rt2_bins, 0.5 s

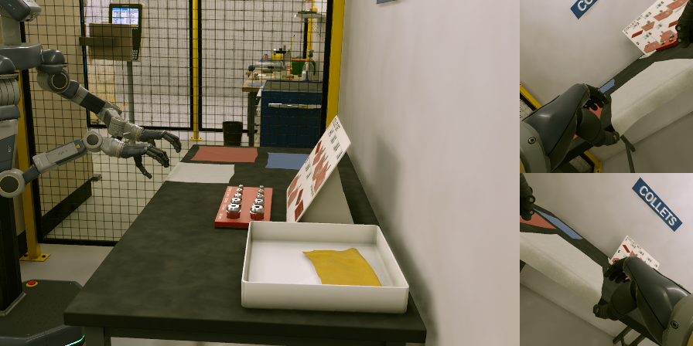R 575 -115 38, 59 4 -80, 80 6 60, 61, tips 15 9 124, 21 84 125, 4 84 125, -12 85 122, -28 87 109. L 573 105 38, 60 -5 -80, -80 5 -60, 61, tips 14 -9 125, 21 -84 126, 4 -84 125, -13 -85 122, -28 -87 109. Base. Camera 1017 -1948 554, -4 96 -27, 100 5 2

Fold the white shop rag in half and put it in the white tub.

0 110 129 124 134 69 129 94 128 128 128 128 128 128 128 128 128 128 128 128 128 128 128 111 128 123 124 70 128 93 128 128 128 128 128 128 128 128 128 128 128 128 128 128 128 128 128 128
